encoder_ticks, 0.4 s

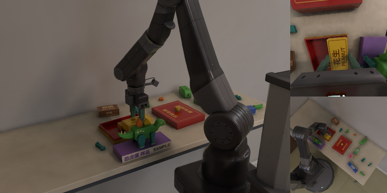R joints -28 33 102 0 45 -69, 455 135 915, 0 0 -100, -99 -13 0, 57. Torso joints 460. Base. Camera -535 548 1457, 84 -38 -38, -42 -91 -2
1730,2423,3209,2045,2559,1257,57,460,0,0,2048

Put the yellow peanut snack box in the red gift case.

1729,2451,3218,2045,2522,1259,51,460,0,0,2048
